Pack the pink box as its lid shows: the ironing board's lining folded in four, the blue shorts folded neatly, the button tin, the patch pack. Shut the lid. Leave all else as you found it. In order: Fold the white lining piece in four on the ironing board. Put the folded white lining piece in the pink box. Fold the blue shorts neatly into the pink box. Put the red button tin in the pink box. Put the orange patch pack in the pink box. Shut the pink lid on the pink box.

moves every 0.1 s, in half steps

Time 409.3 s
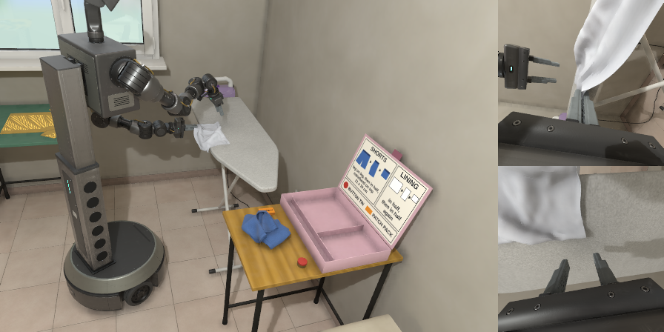C532 R476718750531593521454495588045e427680674 L444735731590509543492600496002e320717703

hold
hold
R500506471497506503492
R500514441493514506485
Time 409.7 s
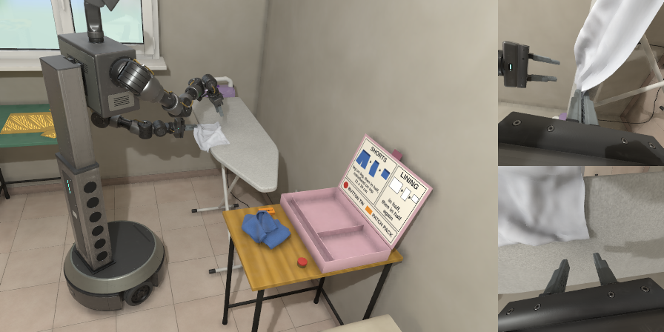C532 R476719746531593519456496590045e428681673 L444735731590509543492600496002e320717703

R501518426492516507500
R501516426492516507481
R500516428492516507500
R500518432492514507500
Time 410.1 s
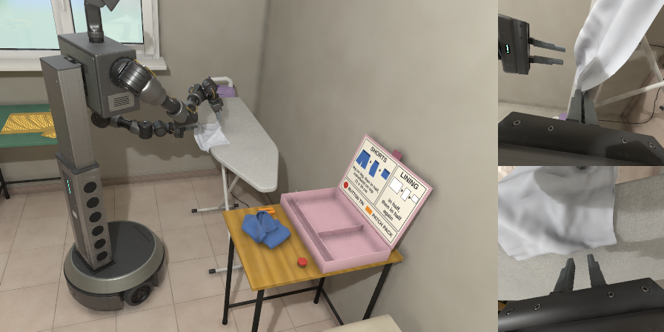C532 R476722731528595511467499594024e437686663 L444735730590509543492600496002e320717703

R498526455493510506500
R498536481
R494542493
R495540496
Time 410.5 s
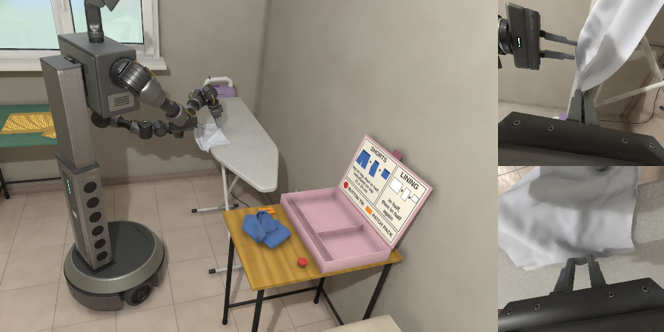C532 R476730726526596508470501595024e437690659 L444735731590509543492600496002e320717703

R496530498
R500522500
R502514501
R500514500
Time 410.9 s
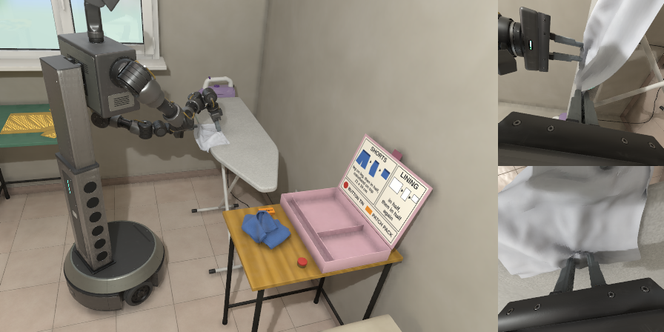C532 R476735726526596508470501595024e432692659 L444735731590509543492600496002e320717703

R500514500
R502514501500500500504
R506508501
R508504501500500500509
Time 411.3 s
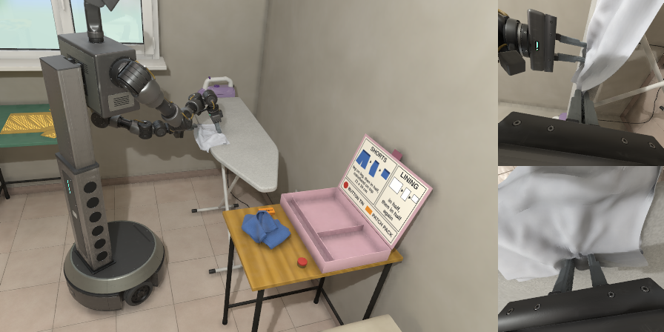C532 R476737726526596508470501595033e430692660 L444735731590509543492600496002e320717703

R509500504
R511498505500500500504
R512498503
R510500502500500500505
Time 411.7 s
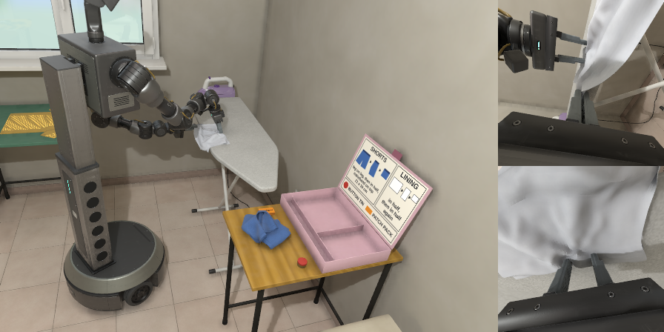C532 R479737727526596507470501595042e430691661 L444735731590509543492600496002e320717703

R510500502
R510500502501500498504
R510500502
R507498503500500500500
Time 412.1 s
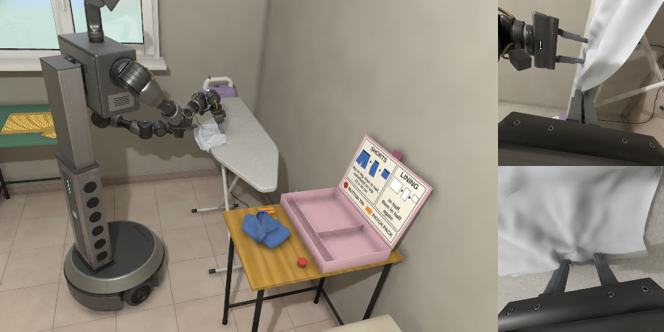C532 R481737728526596508470501595046e430691662 L444735731590509543492600496002e320717703

R505482504
R503468503
R503460503
R501460507500500500497
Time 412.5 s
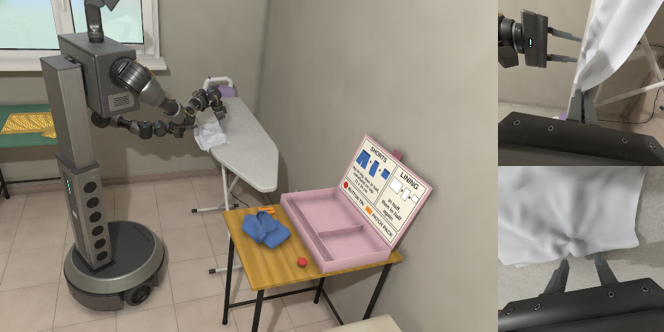C532 R481730729526596508470501595046e433689662 L444735731590509543492600496002e320717703

R491468535501500498500
R482478564502500496500
R474484581502500496500
R474484581501500494496
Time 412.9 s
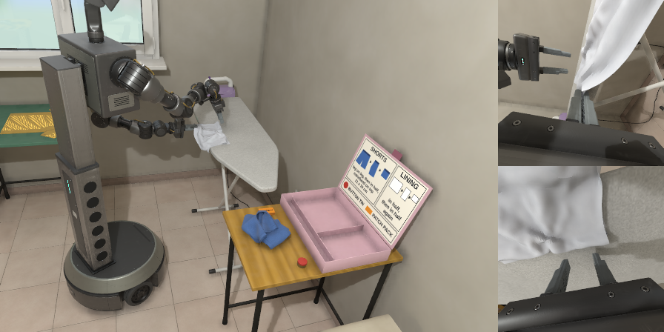C532 R478726742528596508470501595039e430681672 L444735731590509543492600496002e320717703

R474482581
R477484575502500495500
R485490548
hold
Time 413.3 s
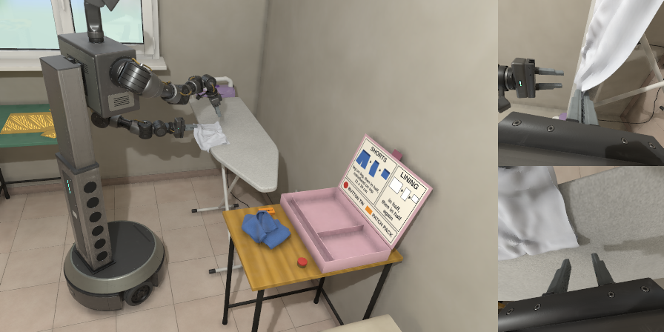C532 R474723754531595509470501595039e424668684 L444735731590509543492600496002e320717703

hold
hold
R500500500
hold
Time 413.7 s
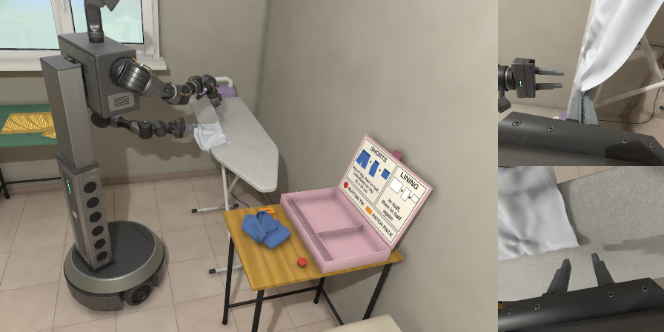C532 R474723754531595509470501595039e424669683 L444735730590509543492600496002e320717703

hold
R498508499500494500500
R497522497500488500497e502530481
R498532495501486498500
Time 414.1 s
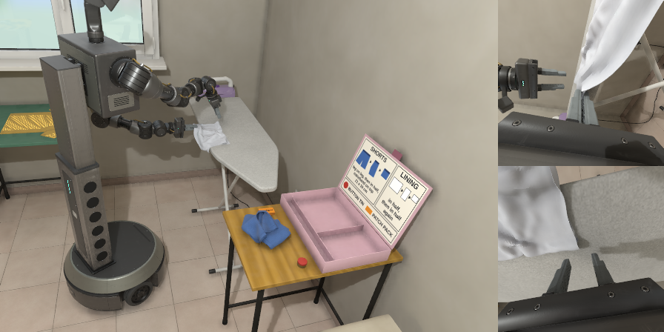C532 R473726754531595511465501594036e424671682 L444735731590509543492600496002e320717703

R498532495501484498500
R495532496503484499500
R495532496503484499500
R497526497501488498500
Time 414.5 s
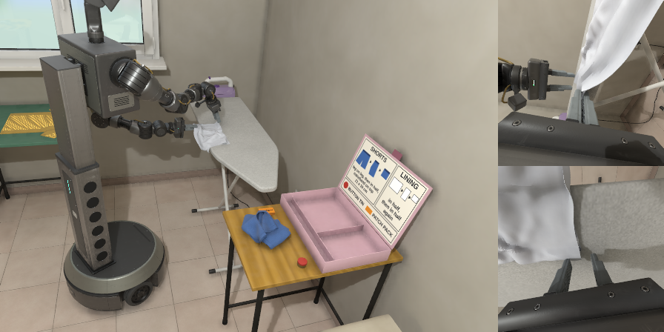C532 R473733753530594515454500589036e423678678 L444735731590509543492600496002e320717703

R499518497
R500512500
R500512500
R500510500
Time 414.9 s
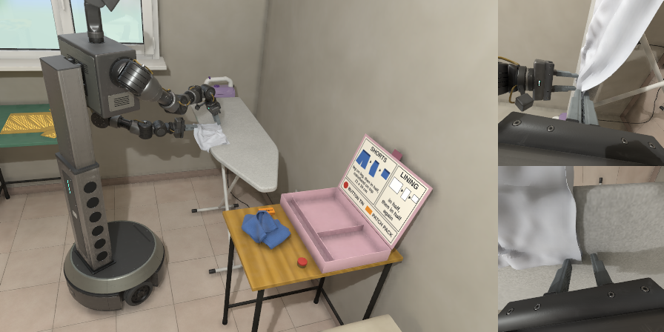C532 R473736753531594515453501588036e423679677 L444735731590509543492600496002e320717703

R500510500500500500495
R501508498
R502504496500500500490
R502502495
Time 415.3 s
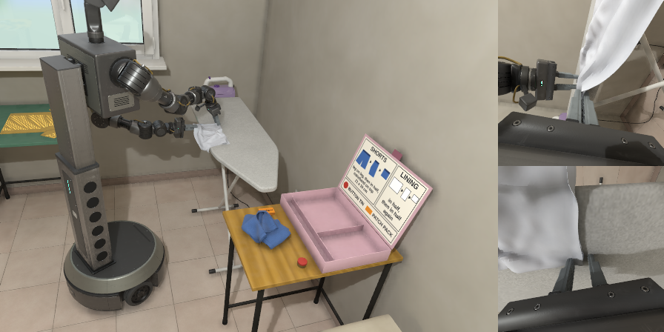C532 R473737753531594516453501588026e423679677 L444735731590509543492600496002e320717703

R502500495500500500496
R503502493
R502500495500500500495
R502500495
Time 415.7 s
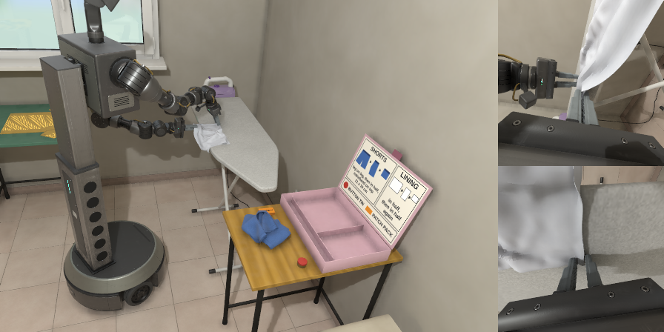C532 R473737751531594516453501588017e423680676 L444735730590509543492600496002e320717703

R502502496500500500494
R502500495
R502500495500500500497
hold
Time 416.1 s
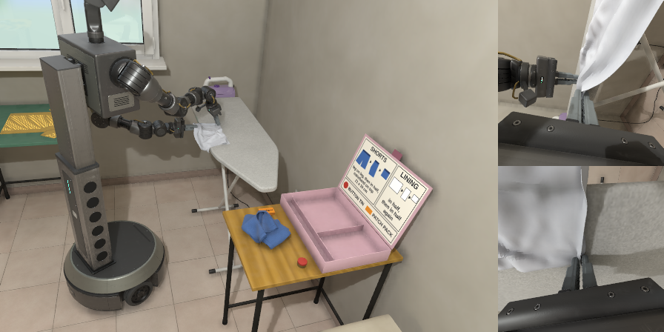C532 R474737750531594516453501588007e423681675 L444735731590509543492600496002e320717703

R501502498499500502497
R502500496
hold
R503502497
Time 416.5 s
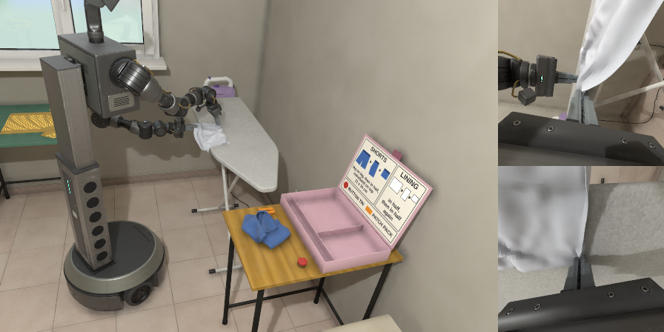C532 R474737750530594515453501588002e423681675 L444735731590509543492600496002e320717703

hold
hold
hold
R501500498
hold
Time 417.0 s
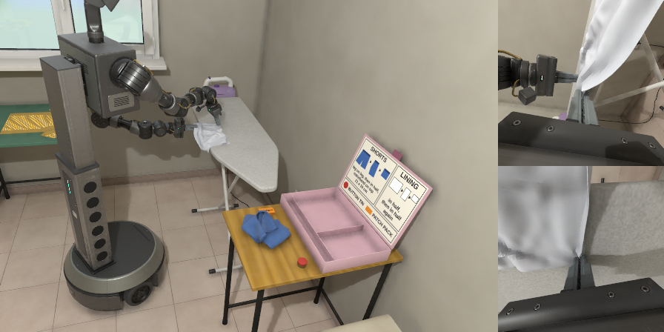C532 R474737750530594515453501588002e424681675 L444735731590509543492600496002e320717703

hold
hold
R501498503
R503494503
R505490504
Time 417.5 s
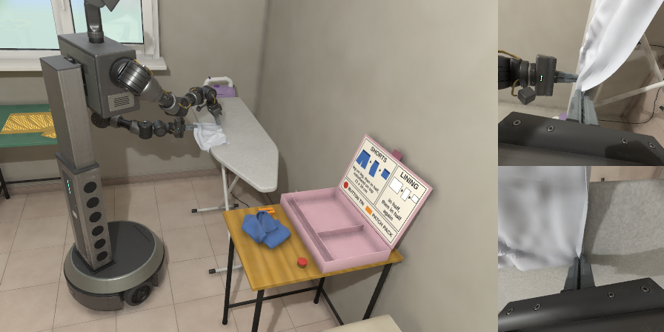C532 R475736750530594515453501588002e424681675 L444735731590509543492600496002e320717703

R505490504
R503492503
hold
hold
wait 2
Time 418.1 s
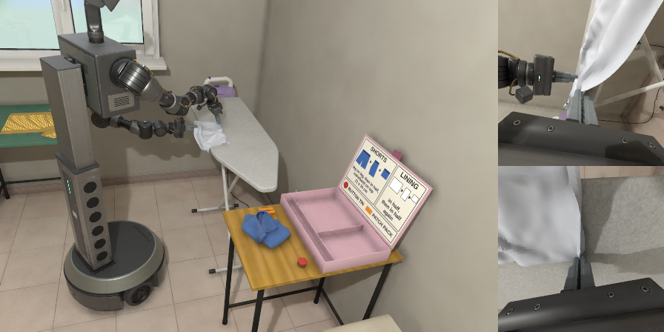C532 R475735751530594515453501588002e424680676 L444735731590509543492600496002e320717703

Re507508490
Re518514480
Re525516474
Re526512477
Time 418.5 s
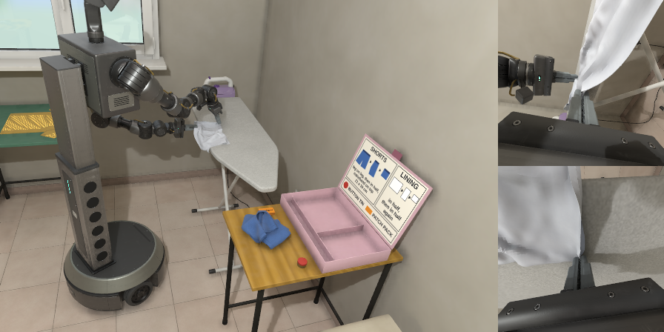C532 R475735751530594515453501588002e427682672 L444735731590509543492600496002e320717703

Re525508478
Re525504483
Re525500487
Re524494491
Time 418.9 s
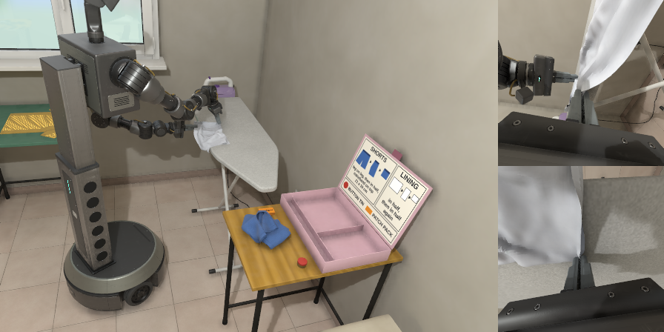C532 R475735750530594515453501588002e433683669 L444735731590509543492600496002e320717703

R502498501502500501500e524488496
R500500500e525484498
Re525480503
Re526476505
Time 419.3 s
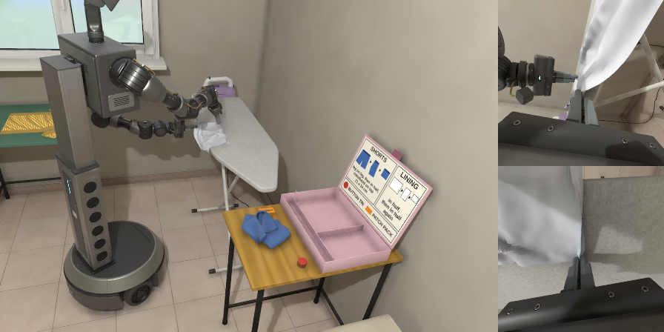C532 R475735751531594515453501589002e438680668 L444735731590509543492600496002e320717703

Re524470509
Re525464513
Re523458517
Re520456518
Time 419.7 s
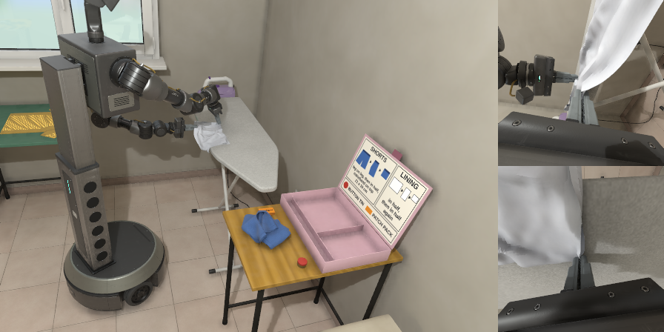C532 R475735751531594516453501588002e443673670 L444735731590509543492600496002e320717703

Re517454521
Re512452523
Re506452525
Re502452525
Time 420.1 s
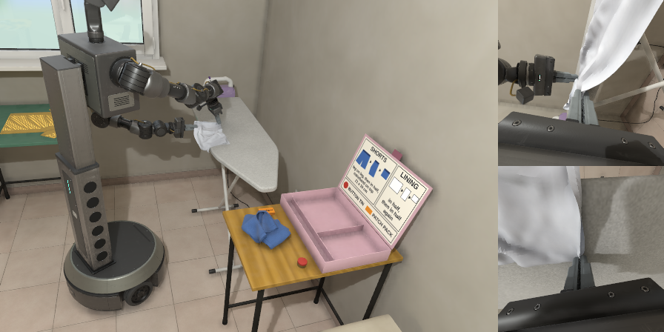C532 R475735751530594516453500588002e446663675 L444735731590509543492600496002e320717703

R501494498e502464519 L501496498505500502500
R502484495e508478506 L500488496515502505500
R502476490 L500482491524504509500
R503472488 L500480491527504512500
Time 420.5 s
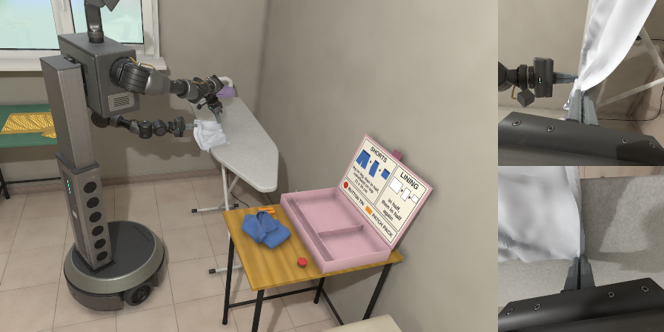C532 R476733750530594516453500588002e448658676 L444733730590508543488599506002e319717704

R502474490 L500480489527502512500
R504476491 L500480491526502510500
R504474491 L498480490526504510500
R502474490 L500480491527504512500e500498520
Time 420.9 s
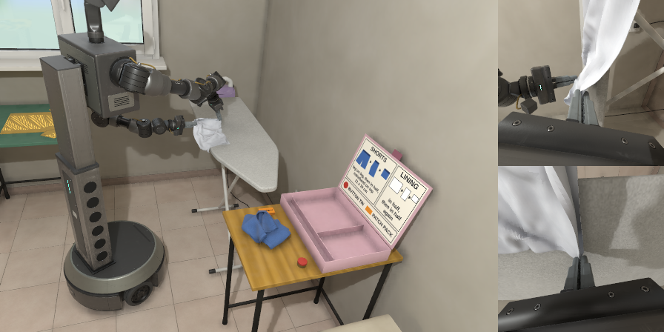C532 R476727747530594516453500588002e451657674 L444728728590507542480594526002e319717706

R503476488 L500482489527504512500
R505480485 L502482490527504512500
R506482483501500503500 L503486488525504512500
R505484485503500503500 L504486486525504512500
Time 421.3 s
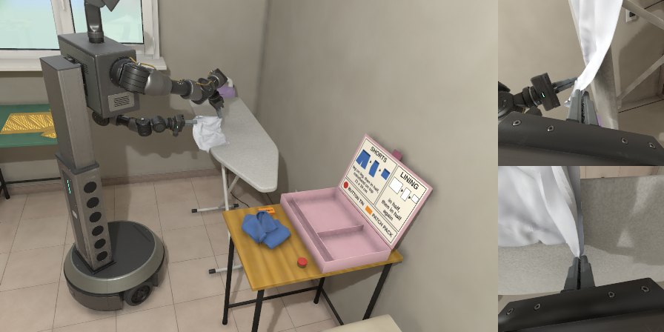C532 R477722745530594516453500588002e454657671 L444725725591507541473585545002e320716709

R506482483503500503500 L504486486526504510500
R504484482 L504486486525504512500
R506480487504500502500e520490485 L504486486525504512500
R505480489e531466485 L504486486525504512500
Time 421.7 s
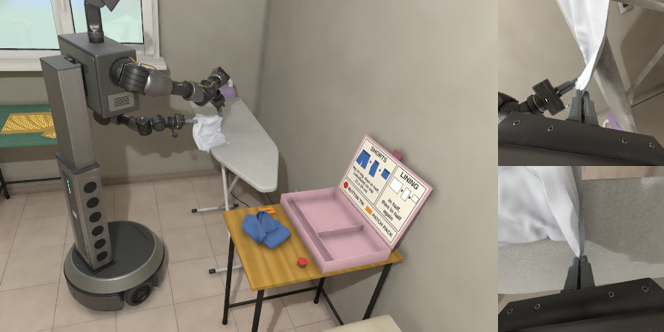C532 R478719741528594518453497588002e458657668 L445722723592507539468573561002e321716711

R506482483503500503500e535456485 L504486486525504512500
R505484478e531470481 L504486486525504512500
R505484478503502503500e526486477 L504488486526504510500
R506486476506500505500e530494468 L505490485528506511500
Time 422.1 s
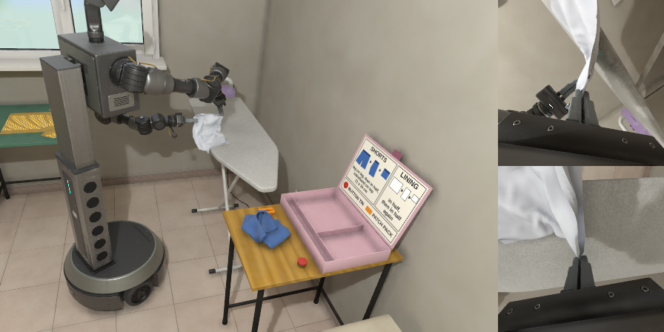C532 R479715737527594520454494588002e465651664 L446719720592507538465557574002e322715712

R509486476508500506500e536492459 L505490480530506511500
R509488476510500507500e535494457 L505490480532506512500
R509488476510500507500e536488455 L505490478530506511500
R507488475510500507500e535488452 L506490481530506511500
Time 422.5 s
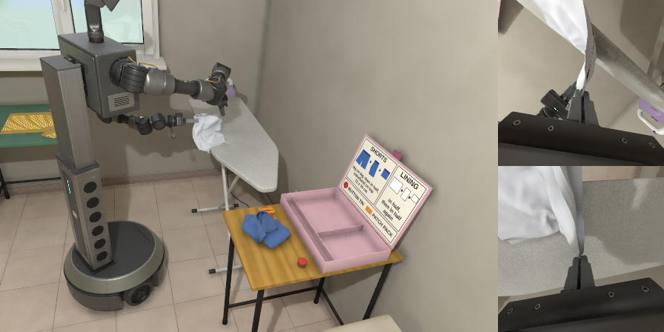C532 R481712732523594527454486588002e472649654 L447717716593506535465536587002e324714714

R507486475510500507500e532486453 L506490481530506511500
R509486476509498509500e530484452 L506488481532508512500
R509488476509498509500e529486451 L505490480532506512500
R507488475510500507500 L505492480530506511500
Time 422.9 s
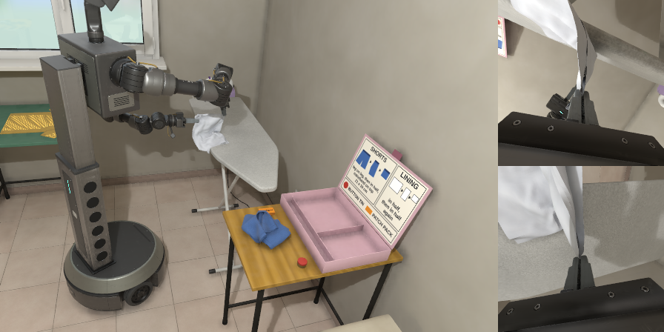C532 R483710727518593534455477586002e479646644 L448715711594507532467511594002e327713716

R506492476510500507500 L506492481528506511500
R506500476508500506500 L506498481529506509500
R507508479508500506500 L504506482527506508500
R507510479508500506500 L504508482527506508500e511494509
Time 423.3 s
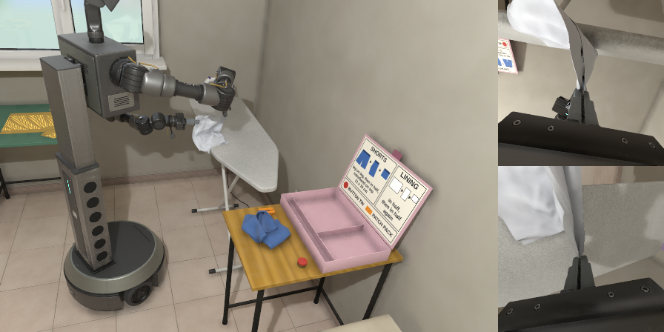C532 R484709722514591540456470585002e482648635 L449715707595507530471490595002e329713717

R508510477508500506500 L506506483527506508500
R508508477508498506500 L506506483527506508500
R506508476510498507500 L506508483526506510500
R506508476510500507500 L506508483527504508500
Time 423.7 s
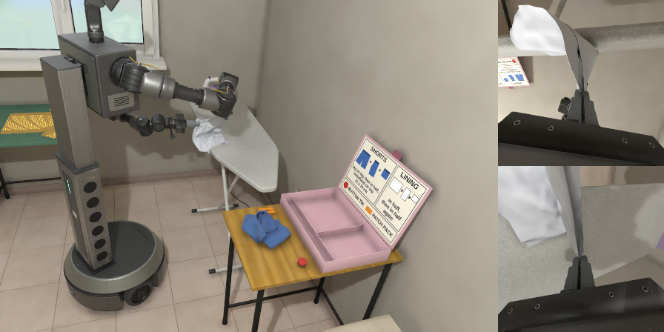C532 R486711717509589546457462582002e484651625 L450716704596507527477469592002e331711718

R506510476508500506500e500526456 L504506482527504508500
R507510479509500504500e499522458 L504506482527506508500
R507512479509500504500e501516459 L504508486527506508500
R506512483508500506500e500514461 L504512486527506508500
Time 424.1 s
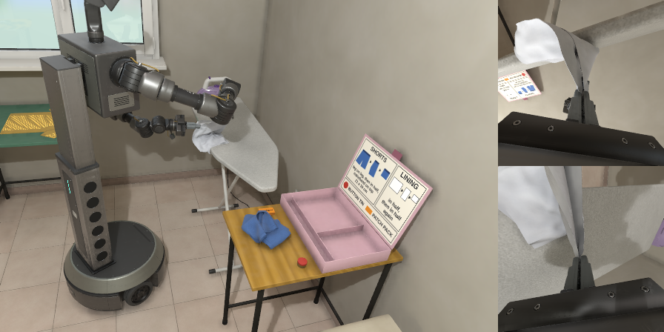C532 R487713712506586551458456579002e484655616 L451718700597507525482450585002e333711718

R506516483508500506500 L504512486527504508500
R506516483509500504500 L504512486528504506500
R504516482509498504500 L504512486526504505500
R504516482508498506500 L502512486528506506500
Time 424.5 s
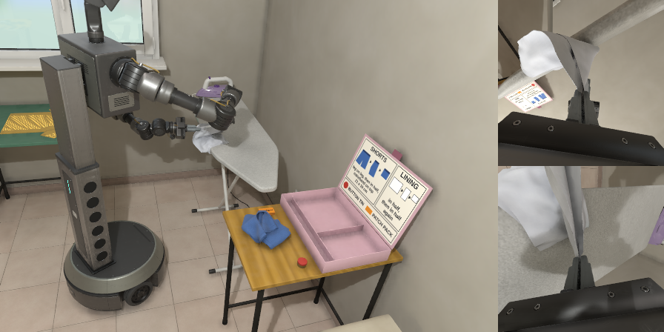C532 R489717709503583556460450576002e483659608 L452721697597507523487433573002e335710718

R505516485510500507500 L502512486527506508500
R505516485510500507500 L503514488527504508500
R505516485509500504500 L503512488528504506500
R506516483509500504500 L503512488528504506500
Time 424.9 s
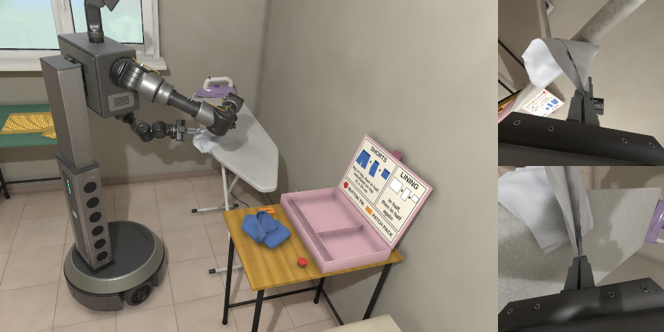C532 R490720705499579562462443573002e482662602 L453723695598507521493419558002e337709718

R505516485509500504500 L503512488526504505500
R505516485509500504500 L503514488524504504500e515494500
R504518486507500503500 L502514490522504505500
R503518488506500505500 L502514490522502505500
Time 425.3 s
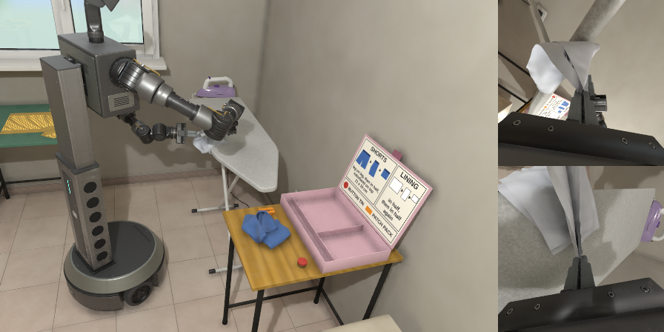C532 R491724702497575566464438569002e480664596 L454726692598507519498410543002e340708718

R505516489506500505500 L502514490524502504500
R504518486507500503500 L501514492524502504500
R503518488509500504500 L502512490522504505500
R503518488509500504500 L502512490522504505500
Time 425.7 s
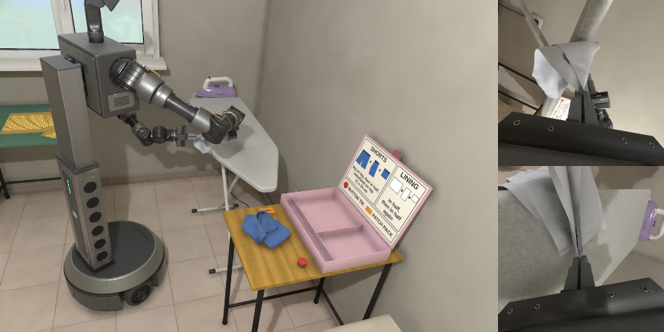C532 R491728699495571570466433565002e479667592 L454729690598507519502404527002e341708716

R504514491505500502500 L501512492520502505500
hold
R500500500502500501500
L499500502
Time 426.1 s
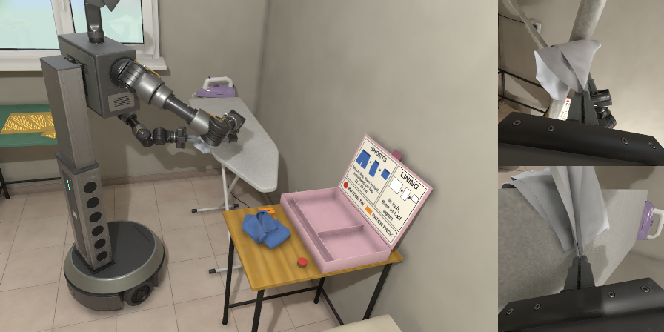C532 R492730698494569572467430564002e478668590 L455731689598507518504402518002e342708715

hold
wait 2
R498502499
R499506497502500501500 L498506499506500501500
R500510496503498503500 L497510497511502500500
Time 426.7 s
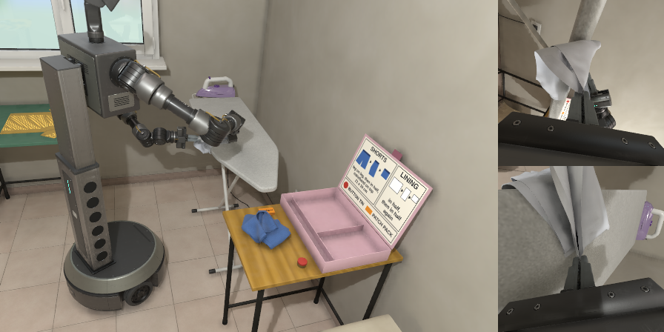C532 R492730698493568573467430563002e478668590 L455731689598507519504401517002e342708715

R502514495505498504500 L496514494513502501500
R502514496505498504500 L496514494512500503500
R502514496505500502500 L496514494512500503500
R502512496504500502500 L498510495512502503500
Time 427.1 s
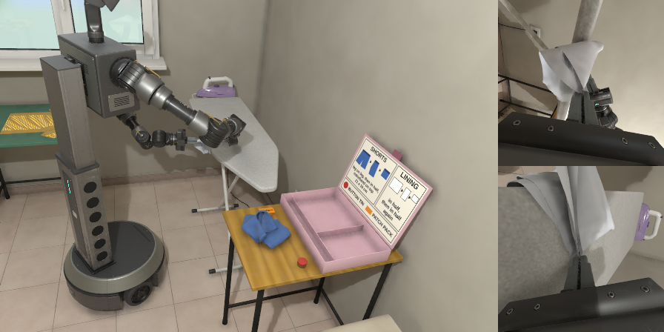C532 R492733697491566575468427560002e477670589 L454734688598507519506400508002e343708713

L499506497508502501500
R500502500502500501500 L498502499
hold
hold
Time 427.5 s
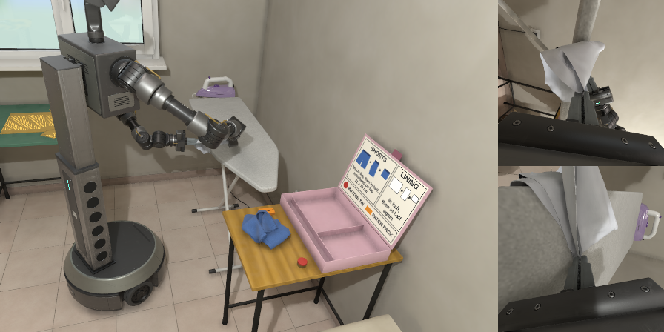C532 R492734697490565575469426559002e476670589 L454735688598507518506400504002e343708713

hold
hold
R500498500500500500506
R500496500500500500511
R500496500
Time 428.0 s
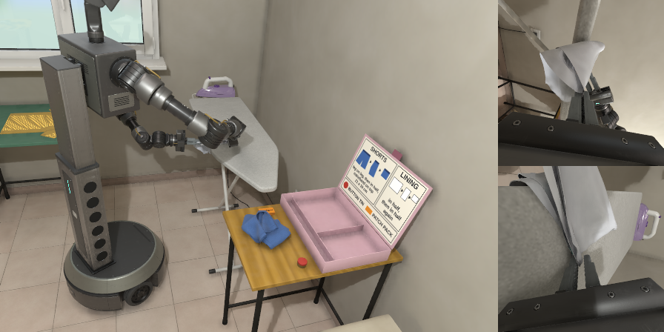C532 R492734697490565576469426559013e476670589 L454735688598507518506400504002e343708713

R500496500500500500507
R500496500
R500494500
R501494492
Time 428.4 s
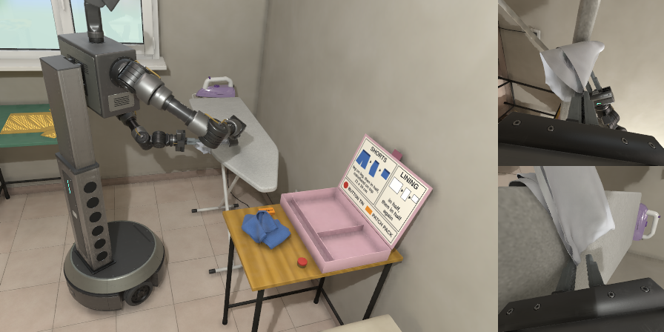C532 R492733697490565576469426559020e476670589 L454735688598507518506400504002e343708713

R506494483500500500504
R507494479 L500500500
R509492480 L500500500500500500514
R508490482498500499500 L500502500500500500506
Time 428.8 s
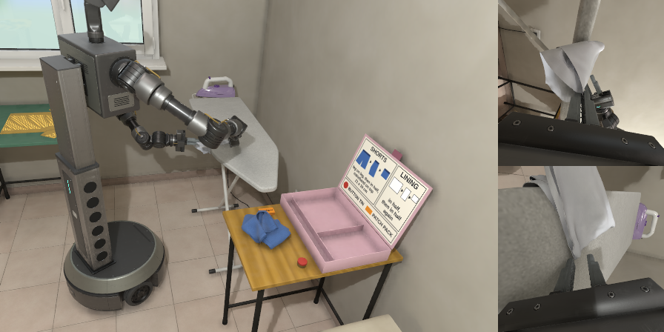C532 R494732692490565575469426559024e477668586 L454735688598507518506400504011e343708713

R506484481 L500502500499500502511
R506480483496500498500 L500502500498500504500
R506480483496500498504 L500502500500500504510
R507480484 L499502502
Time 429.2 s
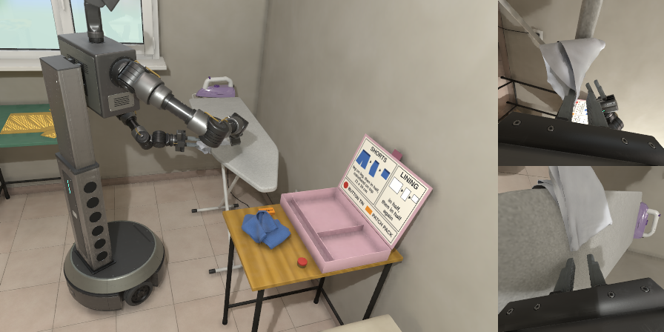C532 R496728688491567574468428561024e477665582 L454736688598509518509400505022e343708714

R505482485498498499500 L499504502498500504507
R501482487496498498500 L496508500498500505500
R498482490496500498500 L494510499499500508506
R495482491496500498500 L492512499499500508500
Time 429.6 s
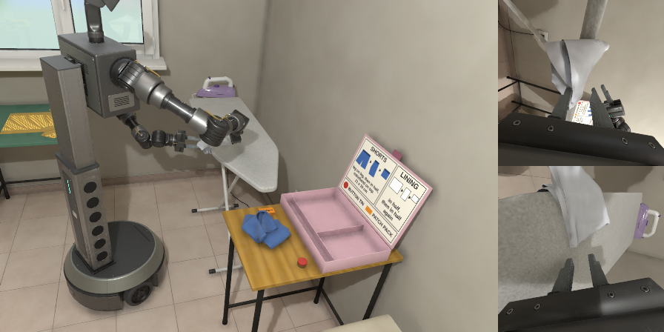C532 R496724686491568572467429563028e478662580 L453738688597514518513401506035e342708714

R494482493495500498500 L489512500499500508507
R495482496495500498500 L478512501499500506500
R495482498496500498500e507482499 L464508501499500502508
R494482499496500498500 L458506501500500500500
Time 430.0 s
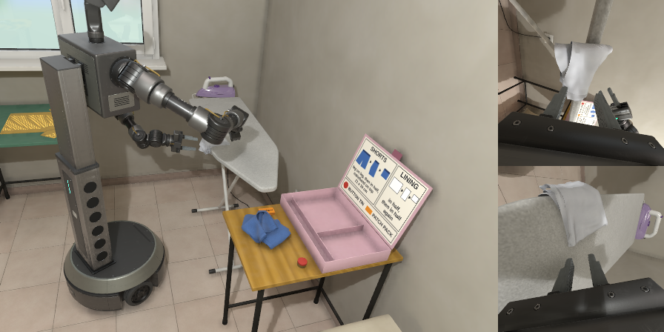C532 R495720685492571570466432565028e479659579 L447740688597517518516402506050e339709716

R494484499496500498500 L460506497e478506510
R496490498 L475504497
R499496497498500499500
hold
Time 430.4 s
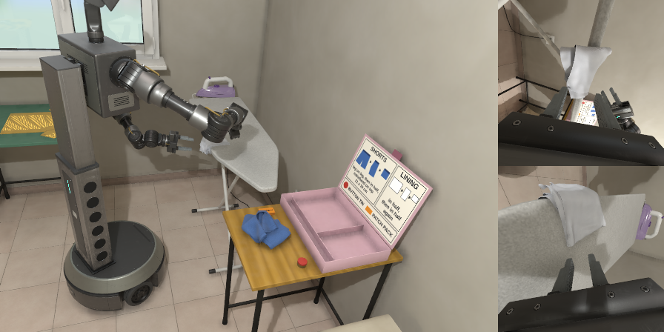C532 R494718685493572569465434566028e480657579 L443740687597517518517402506050e336710718

hold
R499500502501498498500
R495498502500492489500 L498496505499500502500
R491496500501486478503 L497494512500500504503
